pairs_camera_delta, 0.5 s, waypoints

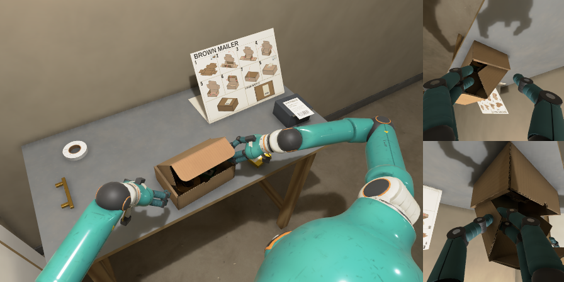R 56 35 1070, -76 16 63, -30 77 -56, 0, tips 0 -9 144, 12 13 148, -12 4 145. L -177 145 902, 15 9 98, -91 -37 17, 70, tips 0 44 145, 12 -43 146, -12 -43 147. Base. Camera 930, 1 -68 -74

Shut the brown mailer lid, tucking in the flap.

R: position x=+1 y=+2 z=+2 rotation rx=-0.3 ry=-0.1 rz=-0.5 grip=-1 thumb thumb_x=+0 thumb_y=+3 thumb_z=-1 index index_x=+0 index_y=-14 index_z=-7 middle middle_x=+0 middle_y=-4 middle_z=-2 | L: position x=+29 y=-43 z=-10 rotation rx=-21.2 ry=+22.2 rz=+21.8 grip=-1 thumb thumb_x=+0 thumb_y=+0 thumb_z=+0 index index_x=+0 index_y=+0 index_z=+0 middle middle_x=+0 middle_y=+0 middle_z=+0 | base forward=-1 left=+0 turn_left=+0.0
